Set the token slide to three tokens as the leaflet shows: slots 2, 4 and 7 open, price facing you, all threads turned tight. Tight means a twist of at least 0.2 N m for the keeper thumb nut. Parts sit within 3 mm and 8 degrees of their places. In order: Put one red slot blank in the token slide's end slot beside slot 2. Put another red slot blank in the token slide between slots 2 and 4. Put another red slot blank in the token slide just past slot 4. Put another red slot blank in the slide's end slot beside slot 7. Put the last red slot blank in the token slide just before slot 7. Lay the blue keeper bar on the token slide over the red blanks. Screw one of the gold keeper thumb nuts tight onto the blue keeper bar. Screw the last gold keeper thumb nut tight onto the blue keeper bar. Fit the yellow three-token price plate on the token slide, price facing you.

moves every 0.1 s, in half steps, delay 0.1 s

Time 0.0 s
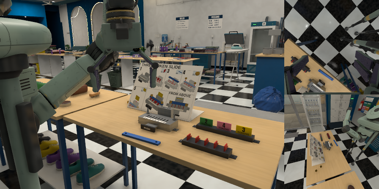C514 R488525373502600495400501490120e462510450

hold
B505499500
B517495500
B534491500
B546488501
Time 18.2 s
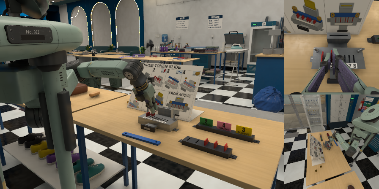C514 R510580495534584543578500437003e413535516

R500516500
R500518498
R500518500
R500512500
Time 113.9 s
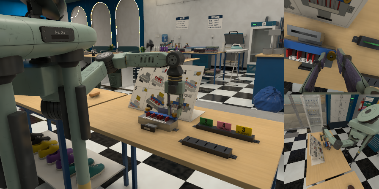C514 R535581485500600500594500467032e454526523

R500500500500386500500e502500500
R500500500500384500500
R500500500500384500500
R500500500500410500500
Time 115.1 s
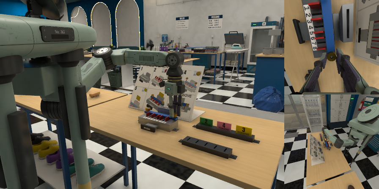C514 R535581485500600500571500571026e452521521

hold
hold
hold
R502500502500508500500e502512504
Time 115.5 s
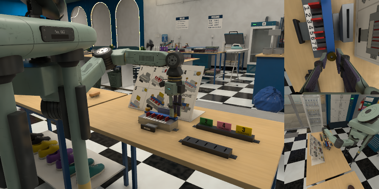C514 R535581485500600500571500571025e452521521

R502500502500546500500
R502500502500586500500
R502500502500610500500
R502500502500614500500
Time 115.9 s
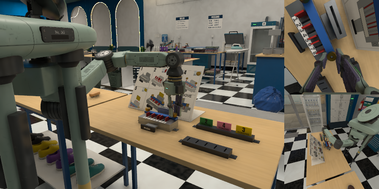C514 R535581485500600500589500546025e453524522

R500500502500616500500
R500500502500616500500
R500500502500618500500e507536509
R500500502500616500500
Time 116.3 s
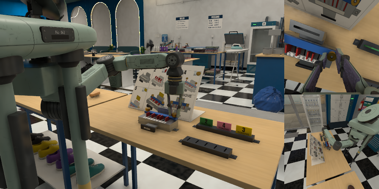C514 R535582485500600500590500457025e454530524

R500500502500616500500
R500500502500616500500
R500500502500616500500e500502500
R500500502500614500500
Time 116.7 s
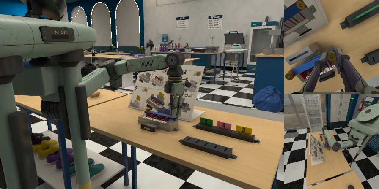C514 R535582485500600500530500405025e456536525

R500500502500616500500
R500500502500616500500e500500500
R500500502500616500500e496486498
R500500502500616500500
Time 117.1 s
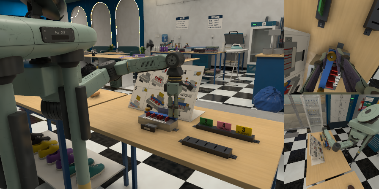C514 R535582485500600500450500413025e456537525

R500500502500614500500
R500498502500616500500e498496500
R500498502500616500500
R500498502500614500500
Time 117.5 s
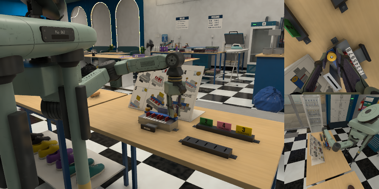C514 R535582485500600500405500468025e456537525

R500498504500616500500e500494498
R500498504500614500500
R500498504500614500500e500500500
R500498502500612500500e496494500
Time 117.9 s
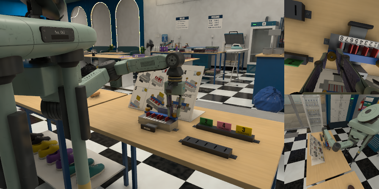C514 R535582485500600499418500557025e456537525

R500498502500614498500e496488498
R500498502500614498500
R500498504500612498500
R500498502500604498500
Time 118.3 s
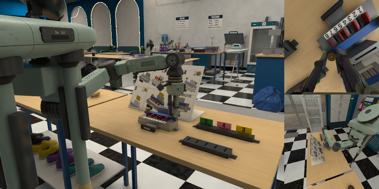C514 R535582485499600500486500599025e456537525

R500498502500568498500
R500498502500528500500
hold
hold
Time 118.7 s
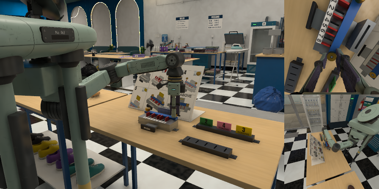C514 R535582485500600500527500596025e457540526

R500498502500498500510
R500498502500498500507
hold
hold
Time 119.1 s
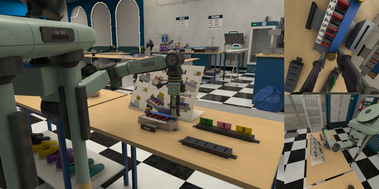C514 R535581485500600500526500597032e457540526

R502500500500492500500
R500500500500454500500
R500500500500412500500
R500500500500390500500
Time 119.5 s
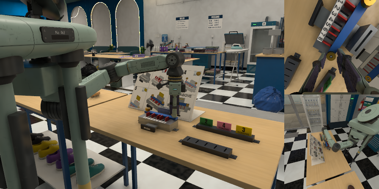C514 R535582485500600500504500600032e457539526

R500500500500388500500
R500500500500384500500
R500500500500388500500
R500500500500386500500
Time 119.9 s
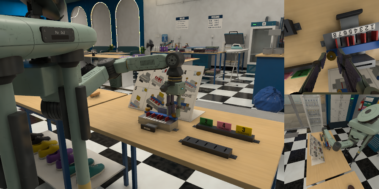C514 R535581485500600500430500571032e455534525

R500500500500386500500
R500498500500386500500
R500498500500384500500
R500500500500384500500e498494498
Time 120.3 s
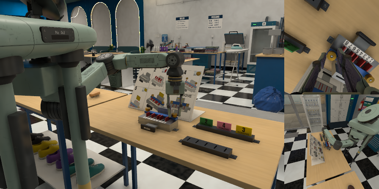C514 R535581485500600500400500497032e454528523

R500500500500386500500
R500500500500386500500e500504502
R500500500500384500500e500502502
R500500500500386500500e500500500
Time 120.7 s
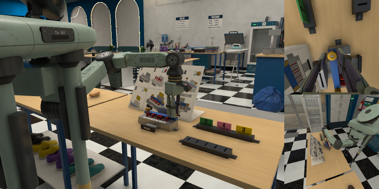C514 R535581485500600500434500425032e453526523

R500500500500386500500e500504502
R500500500500386500500
R500500500500386500500e500500500
R498500500500386500500e500504500
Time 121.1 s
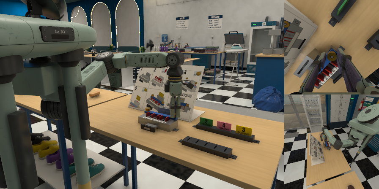C514 R535582485500600500509500400032e453526523

R500500500500384500500
R500500500500386500500e502500500
R500498500500388500500e502504502
R500500500500384500500e502506502
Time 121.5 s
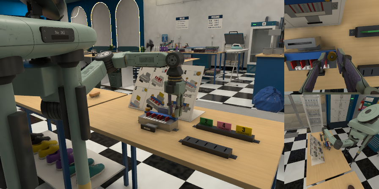C514 R535581485500600500573500431032e453525523

R500502500500384502500e502502500
R500500500500386500500
R500500500500386500500e500500500
R500498500500388500500e500504502
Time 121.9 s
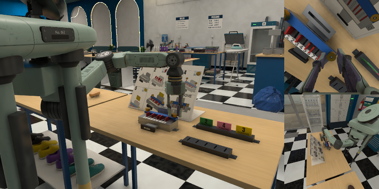C514 R535582485500600500599500517032e453525523

R500500500500392500500
R500500500500432500500
hold
hold
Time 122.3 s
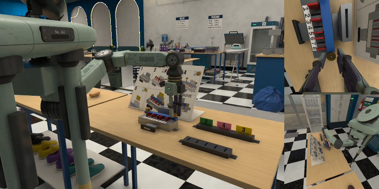C514 R535581485500600500571500571032e453523522

R500502502500500500468
hold
R500500500
hold
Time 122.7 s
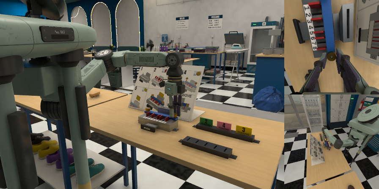C514 R535582485500600500570500571026e453523522

hold
hold
hold
hold
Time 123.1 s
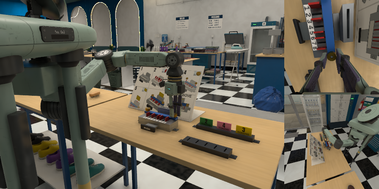C514 R535582485500600500571500571025e453523522

R502500502500508500500
R502500502500546500500
R502500502500588500500
R502500502500610500500e509536509
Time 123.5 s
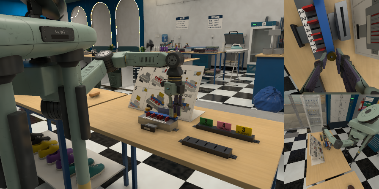C514 R535582485500600500584500555025e453524523

R502500502500616500500
R500500502500616500500
R500500502500618500500
R500500502500616500500
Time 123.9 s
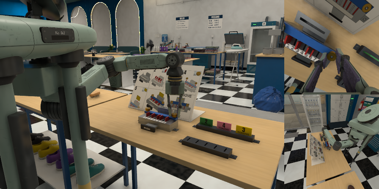C514 R535582485500600500597500476025e454531524

R500500502500614500500
R500500502500614500500
R500498502500616500500e498502502
R500498502500614500500
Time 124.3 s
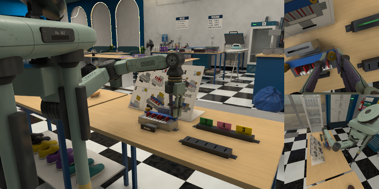C514 R535582485500600500549500413025e456536525

R500498502500614500500
R500498502500614500500e496496500
R500498502498614500500
R500498502498616500500
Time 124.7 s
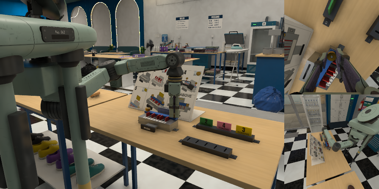C514 R535582485500600500479500402025e456536525

R500498502500616500500e498498500
R500498502500616500500e496486498
R500498502500614500500
R500498502500612500500e500508502
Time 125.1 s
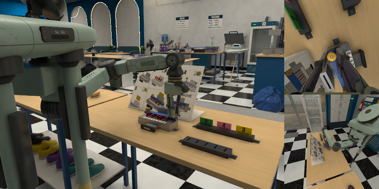C514 R535582485500600500409500458025e456536525

R500498502500614500500e498492498
R500498502500614500500
R500498504500614500500
R500498504500614500500e496494500
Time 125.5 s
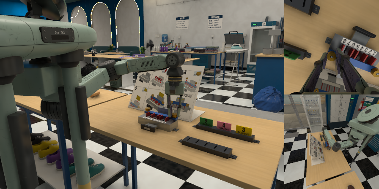C514 R535582485500600500408500538025e456536525

R500498502500614500500
R500498502500614498500e502502500
R500498502500616498500
R500498502500614498500
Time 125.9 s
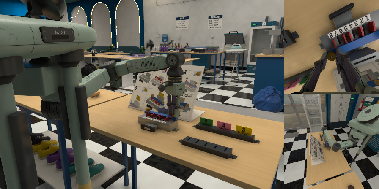C514 R535582485499600500465500594025e456537525

R500498502500608500500
R500498502500568500500
hold
hold
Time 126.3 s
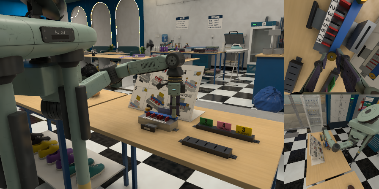C514 R535582485500600500526500597025e457541526

hold
R500498502500500500510
R500498502500500500507
hold
hold
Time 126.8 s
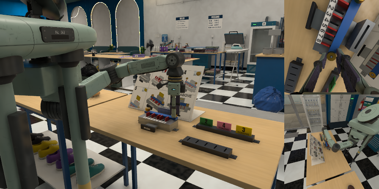C514 R535582485500600500526500596030e457541526

R500500500500474500500
R500500500500430500500
R500500500500400500500
R502500500500390500500
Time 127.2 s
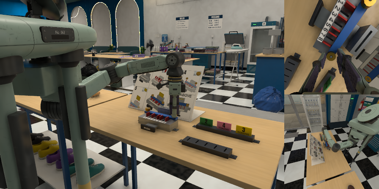C514 R535582485500600500504500600032e457539526

R500500500500386500500
R500500500500386500500
R498500500500384500500
R500498500500386500500
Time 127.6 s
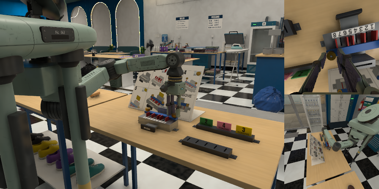C514 R535582485499600500430500572032e455534525

R500500500500386500500
R502498500500386500500
R500500500500384500500
R500500500500386500500e495482494
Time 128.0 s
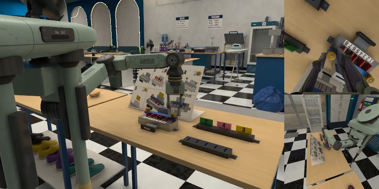C514 R535582485500600500400500498032e454528524

R500500500502386500500e498498500
R500500500500386500500
R500500500500384500500e500504502
R500500500500386500500e500502500
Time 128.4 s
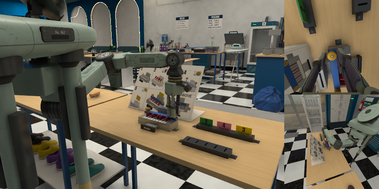C514 R535582485500600500434500425032e453526523

R500500500500384500500e500502500
R500500500500386500500e500504502
R500498500500386500500
R500500500500384500500e500500500
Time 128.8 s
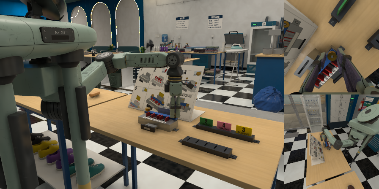C514 R535581485500600500509500400032e453526523

R498500500500384500500e500502500
R500500500500384500500
R500500500500386502500e502500500
R500498500500386500500e502502500
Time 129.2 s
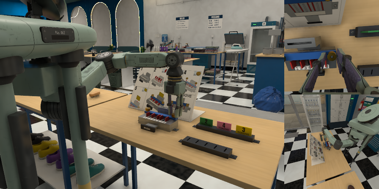C514 R535582485500600500580500440032e453525523

R500502500500386500500e502510504
R500500500500386500500e502502500
R500500500500388500500
R500500500500384500500
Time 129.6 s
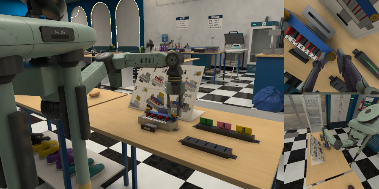C514 R535581485500600500599500516032e453526523

R500498500500410500500
R500500500500454502500
Re502504502
R500500500500500500500
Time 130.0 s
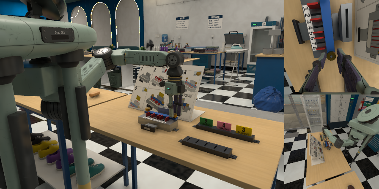C514 R535581485500600500571500571032e452521521

R500500500500502500468
hold
R500500500500500500500
hold
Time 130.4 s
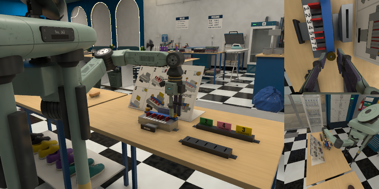C514 R535581485499600500571500571028e453522521

hold
hold
hold
hold
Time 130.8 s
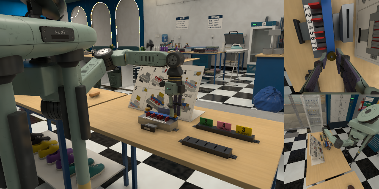C514 R535581485499600500571501571025e453522521

R502500502500522498500
R502500502500562498500
R502500502500592500500
R502500502500602500500
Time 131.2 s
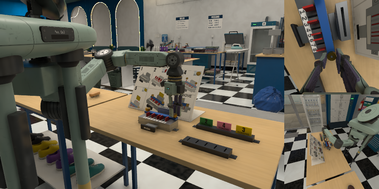C514 R535581485500600500583500556025e453523522

R500500502500604500500
R500500502500606498500
R500500502500602498500e507534509
R500500502500604500500
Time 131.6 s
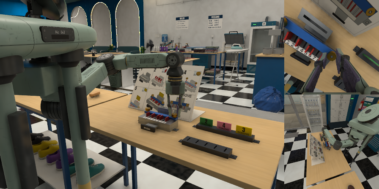C514 R535581485500600500599500486025e454529524

R500500500500604500500
R500500500500604500500
R500500502500604500500
R500500502498606500500e502514502
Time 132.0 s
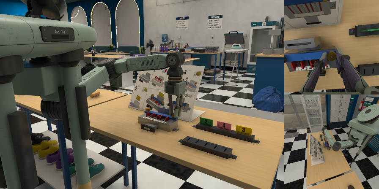C514 R535582485500600500564500423025e456534525

R500500502498606500500e496496500
R500500500500604500500
R500500502500606498500
R500500502500606500500e498500500
